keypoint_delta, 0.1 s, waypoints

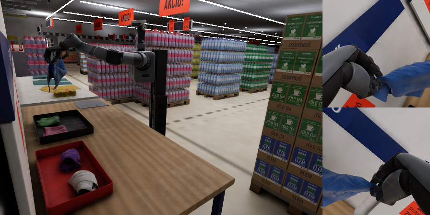R -882 105 1717, -34 88 -32, -65 -47 -60, 0, tips 18 43 122, 24 57 124, 6 56 124, -13 52 121. L -751 107 1328, -34 94 -2, 94 34 4, 0, tips 17 -42 121, 25 -59 124, 6 -57 124, -13 -54 121. Base. Camera 537, 1 29 96, 100 -4 0

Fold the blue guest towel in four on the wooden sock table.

R499501500501500499501500499t501509497i499493498m500498499r500500500 L498501500t501493497i499507498m500503499r500500500 B500500500
